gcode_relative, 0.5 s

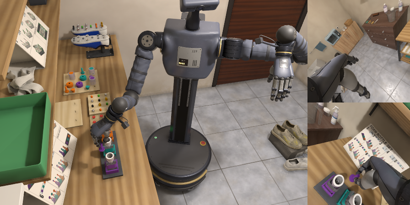R 594 -368 176, 5 -6 -100, 62 -78 8, 0, tips 15 36 124, 16 57 125, 6 45 63, -10 43 56, -22 41 51. L 421 355 471, 0 0 -100, -100 0 0, 96, tips 15 12 123, 21 -106 124, 4 -106 125, -13 -107 122, -28 -104 102. Base. Camera 1352 -10 1184, -73 -10 -68, -15 99 1

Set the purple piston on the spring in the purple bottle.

T1 G91 G1 X10.9 Y9.7 Z-1.7 A0.6 B0.9 C-0.7 S0.0
